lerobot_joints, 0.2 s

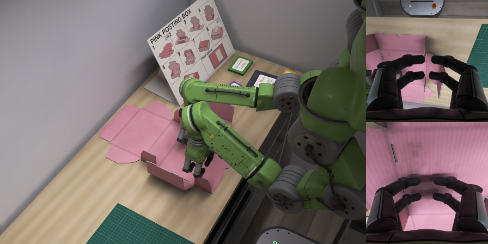R joints -19 6 43 40 34 -108 -37, 529 -47 22, 0 0 -100, 1 100 0, 23, tips 18 -19 131, 18 20 131, -18 19 131, -18 -20 131. L joints -7 -39 75 75 63 -143 -25, 402 134 152, 1 -10 -99, 0 99 -10, 10, tips 18 15 129, 18 -11 129, -18 -12 129, -18 12 129. Torso joints 782. Base. Camera 24 890 1287, 34 -58 -74, -87 -50 0
{"right_j1.pos": -18.6, "right_j2.pos": 5.8, "right_j3.pos": 43.2, "right_j4.pos": 39.8, "right_j5.pos": 34.3, "right_j6.pos": -107.5, "right_j7.pos": -36.5, "right_grip.pos": 18, "right_thumb_x.pos": 18.4, "right_thumb_y.pos": -18.8, "right_thumb_z.pos": 130.8, "right_index_x.pos": 18.4, "right_index_y.pos": 20.0, "right_index_z.pos": 130.7, "right_middle_x.pos": -18.4, "right_middle_y.pos": 19.2, "right_middle_z.pos": 130.7, "right_ring_x.pos": -18.4, "right_ring_y.pos": -20.1, "right_ring_z.pos": 131.0, "left_j1.pos": -6.9, "left_j2.pos": -38.8, "left_j3.pos": 75.4, "left_j4.pos": 75.2, "left_j5.pos": 62.7, "left_j6.pos": -143.3, "left_j7.pos": -24.6, "left_grip.pos": 8, "left_thumb_x.pos": 18.4, "left_thumb_y.pos": 14.5, "left_thumb_z.pos": 129.3, "left_index_x.pos": 18.4, "left_index_y.pos": -11.3, "left_index_z.pos": 128.7, "left_middle_x.pos": -18.4, "left_middle_y.pos": -12.0, "left_middle_z.pos": 128.5, "left_ring_x.pos": -18.4, "left_ring_y.pos": 11.8, "left_ring_z.pos": 128.7, "t1.pos": 781.9, "forward.pos": 0.0, "left.pos": 0.0, "turn_left.pos": 0.0}

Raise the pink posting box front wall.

{"right_j1.pos": -18.6, "right_j2.pos": 5.9, "right_j3.pos": 44.7, "right_j4.pos": 37.9, "right_j5.pos": 34.0, "right_j6.pos": -107.1, "right_j7.pos": -36.8, "right_grip.pos": 8, "right_thumb_x.pos": 18.4, "right_thumb_y.pos": -10.8, "right_thumb_z.pos": 130.8, "right_index_x.pos": 18.4, "right_index_y.pos": 14.5, "right_index_z.pos": 130.7, "right_middle_x.pos": -18.4, "right_middle_y.pos": 14.2, "right_middle_z.pos": 130.7, "right_ring_x.pos": -18.4, "right_ring_y.pos": -15.1, "right_ring_z.pos": 131.0, "left_j1.pos": -11.2, "left_j2.pos": -43.5, "left_j3.pos": 70.8, "left_j4.pos": 82.2, "left_j5.pos": 57.2, "left_j6.pos": -139.8, "left_j7.pos": -24.0, "left_grip.pos": 0, "left_thumb_x.pos": 18.4, "left_thumb_y.pos": 7.6, "left_thumb_z.pos": 126.3, "left_index_x.pos": 18.4, "left_index_y.pos": -1.3, "left_index_z.pos": 124.7, "left_middle_x.pos": -18.4, "left_middle_y.pos": -2.0, "left_middle_z.pos": 124.5, "left_ring_x.pos": -18.4, "left_ring_y.pos": 1.8, "left_ring_z.pos": 124.7, "t1.pos": 777.8, "forward.pos": 0.0, "left.pos": 0.0, "turn_left.pos": 0.0}
